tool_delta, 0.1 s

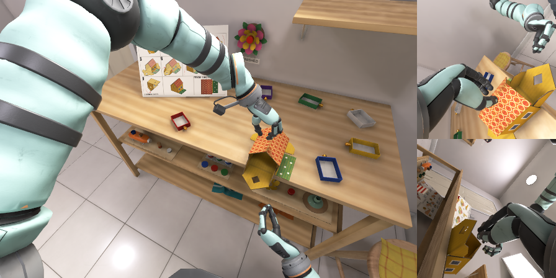R 137 522 187, 13 7 99, -88 -45 15, 0, tips 13 34 105, 18 43 106, 4 42 105. L 140 396 354, 13 99 8, -85 6 53, 12, tips 13 -27 104, 18 -51 105, 3 -52 106. Base. Camera 547, -4 75 66, 100 5 0

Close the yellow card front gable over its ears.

R524508513495485498501t502519492i498486494m500494497 L482489502495508497501t500500501i500500500m500500500 B500500500
